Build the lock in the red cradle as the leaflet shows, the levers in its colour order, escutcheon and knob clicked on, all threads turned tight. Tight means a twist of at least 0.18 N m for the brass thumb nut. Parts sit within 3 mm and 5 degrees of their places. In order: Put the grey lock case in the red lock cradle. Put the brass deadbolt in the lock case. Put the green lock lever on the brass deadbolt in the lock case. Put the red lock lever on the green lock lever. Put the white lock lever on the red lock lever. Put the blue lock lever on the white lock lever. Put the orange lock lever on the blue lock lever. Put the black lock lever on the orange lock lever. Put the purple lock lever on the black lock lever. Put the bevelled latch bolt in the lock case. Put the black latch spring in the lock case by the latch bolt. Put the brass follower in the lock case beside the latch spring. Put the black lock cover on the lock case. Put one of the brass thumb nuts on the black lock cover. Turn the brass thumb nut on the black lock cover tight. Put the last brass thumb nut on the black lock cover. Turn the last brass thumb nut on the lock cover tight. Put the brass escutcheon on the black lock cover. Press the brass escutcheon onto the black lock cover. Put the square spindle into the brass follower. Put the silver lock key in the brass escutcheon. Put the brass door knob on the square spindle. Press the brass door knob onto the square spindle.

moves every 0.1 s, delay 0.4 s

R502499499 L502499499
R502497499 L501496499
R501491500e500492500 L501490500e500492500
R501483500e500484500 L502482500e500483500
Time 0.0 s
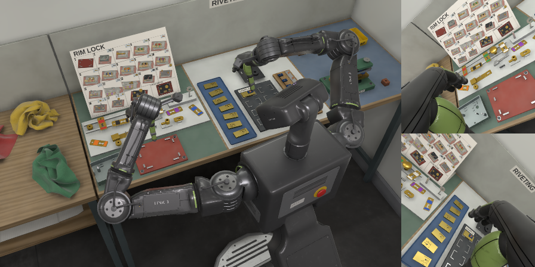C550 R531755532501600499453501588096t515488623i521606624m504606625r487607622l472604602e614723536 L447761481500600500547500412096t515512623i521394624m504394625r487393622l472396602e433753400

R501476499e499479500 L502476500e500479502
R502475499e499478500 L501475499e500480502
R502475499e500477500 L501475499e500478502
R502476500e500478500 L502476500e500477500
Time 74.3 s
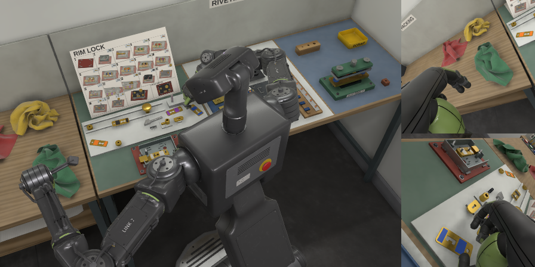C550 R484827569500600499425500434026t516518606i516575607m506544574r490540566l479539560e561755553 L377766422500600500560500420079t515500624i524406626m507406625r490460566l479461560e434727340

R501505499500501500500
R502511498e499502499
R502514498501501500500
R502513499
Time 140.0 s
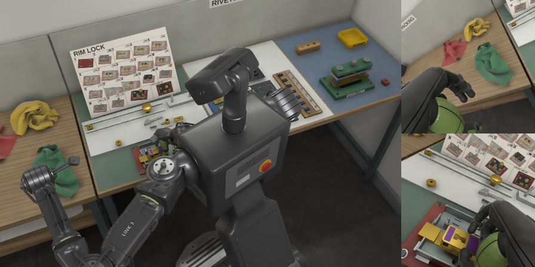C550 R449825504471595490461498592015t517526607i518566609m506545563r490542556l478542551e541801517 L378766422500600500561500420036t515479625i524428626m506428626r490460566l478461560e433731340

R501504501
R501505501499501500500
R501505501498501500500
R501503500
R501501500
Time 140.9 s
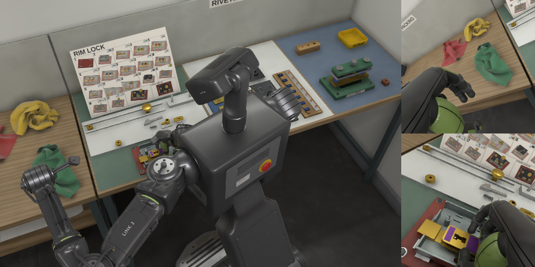C550 R449828504470595488463500593015t517526607i518566609m506545563r490542556l478542551e542801516 L378766422500600500561500420036t515479625i524428626m506428626r490460566l478461560e433731340

R501501500
hold
hold
Rt500506497i501494497
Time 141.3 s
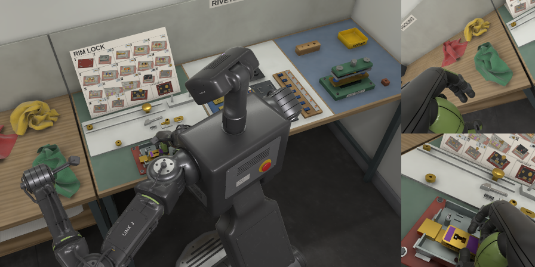C550 R449829505471595489463499593015t517526607i518566609m506545563r490542556l478542551e542802516 L378766422500600500561500420036t515479625i524428626m506428626r490460566l478461560e433731340

Rt500502499i500498499
Rt500499500i500501500
Rt500496500i500503500
Rt499493501i499505500
Rt499495500i499507500m500499505r500500503l500499501
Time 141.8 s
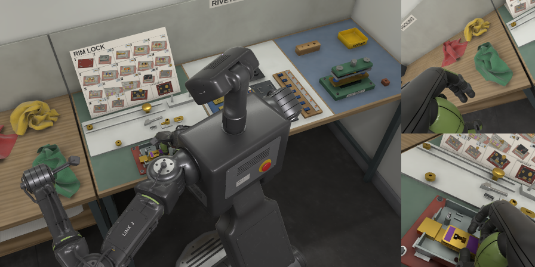C550 R449829504471595489463499593015t517526607i518566609m506545563r490542556l478542551e542802516 L378766422500600500561500420036t515479625i524428626m506428626r490460566l478461560e433731340

R501496500t499498499i499505499m500498507r500499504l501498505
R501491500m500498508r500498507l500499504
R501485500t500501499m500500506l500499503
R501481501m500501504r500499505l500500502
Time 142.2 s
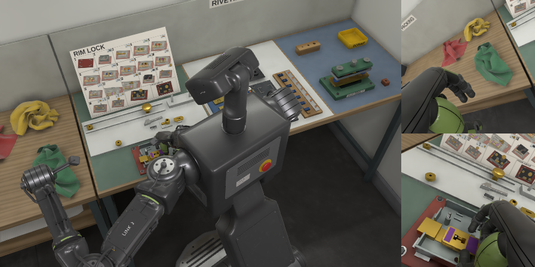C550 R449829504471595489463499593021t517521608i517570609m506545563r490542556l478542551e542802516 L378766422500600500561500420036t515479625i524428626m506428626r490460566l478461560e433731340

R501480501m500501503r500500502e491495505
R501483500r500500502l501500502e491495505
R501489499
Rr500500501l500500502
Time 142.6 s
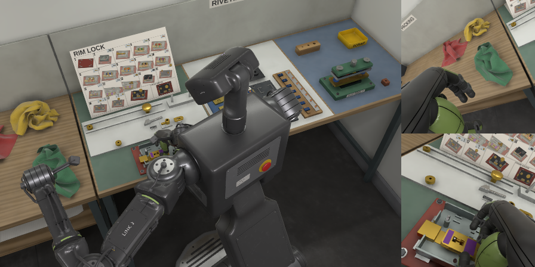C550 R449825504471595489463499593023t516520607i517573608m506543572r490540563l478540556e541801517 L378766422500600500561500420036t515479625i524428626m506428626r490460566l478461560e433731340

hold
hold
hold
Rl501499501
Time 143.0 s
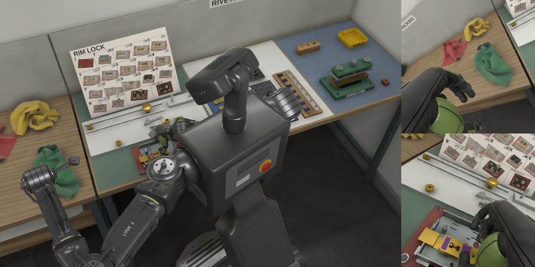C550 R449819504471595489462499593023t517521606i517573608m506544574r490540565l479540558e539800518 L378766422500600500561500420036t515479625i524428626m506428626r490460566l478461560e433731340

Rt501498504i499503506
Rt502490513i498513514
Rt500478517i498525516
Rt499471512i499527509
Rt499477504i501517502
Rt498487500i501507499
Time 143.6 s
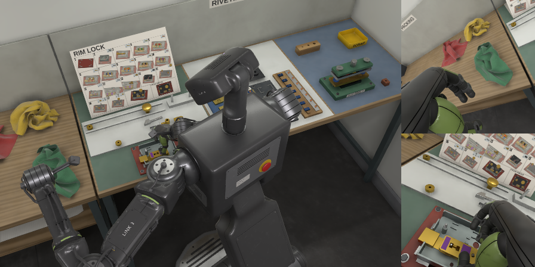C550 R449819504471595489462499593025t517520608i516575611m506544574r490540566l479539560e539800518 L378766422500600500561500420036t515479625i524428626m506428626r490460566l478461560e433731340

hold
hold
R499497509501493499500t500503501i500498501
R497495519501484497500t500501500i500500501
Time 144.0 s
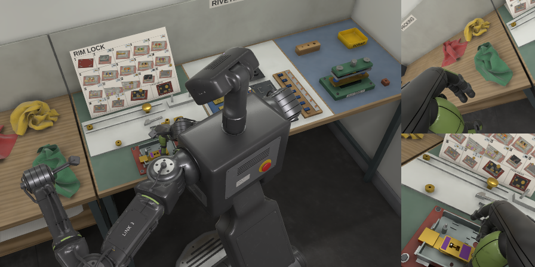C550 R449819504471595489462499593068t517491623i515604624m506544574r490540566l479539560e539800518 L378766422500600500561500420036t515479625i524428626m506428626r490460566l478461560e433731340

R495496527502476496500
R494497531503470496500
R494498532504468496500
R495498531505467497500t500499500e510470530
R495498529505467497500
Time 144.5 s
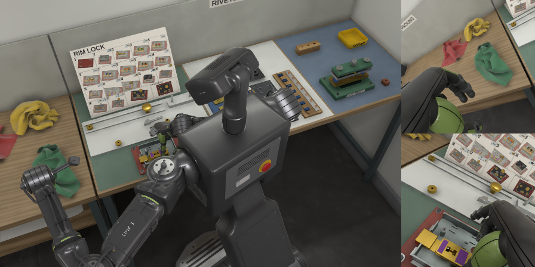C550 R448818509476596486448499585069t515490624i515605624m506544574r490540566l479539560e542795526 L378766422500600500561500420036t515479625i524428626m506428626r490460566l478461560e433731340

R495498528505467498500
R495499528505467499500
R496499528506467499500
R496499528506467500500
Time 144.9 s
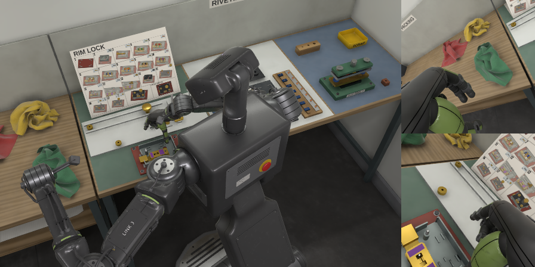C550 R445818523489598484414499551070t515488623i515603624m506544574r490540566l479539560e546782539 L378766422500600500561500420036t515479625i524428626m506428626r490460566l478461560e433731340

R495499529506467501500
R495502530506467502500
R496504530506468502500
R497509523504474502500
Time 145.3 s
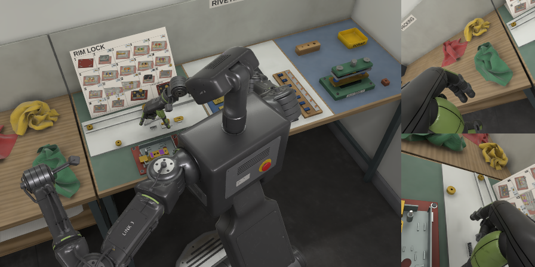C550 R443818534498599489400499509070t515488623i515603624m506544574r490540566l479539560e544774544 L378766422500600500561500420036t515479625i524428626m506428626r490460566l478461560e433731340

R499512514503482502500
R501508506502491501500
R502502502
hold
